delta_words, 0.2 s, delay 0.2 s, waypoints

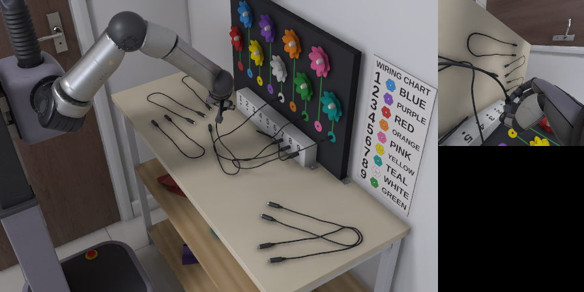R -23 874 1300, 52 77 38, -75 18 64, 3, tips 14 27 90, 15 47 92, 6 38 53, -8 36 46. Base. Camera 1013, -3 62 79, 100 6 0

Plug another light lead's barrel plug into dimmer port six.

R right 47 down 53 near 44 tipnear 8 cw 18 tipright 7 close 2t501512495i502489494m500500500r500500500 B500500500
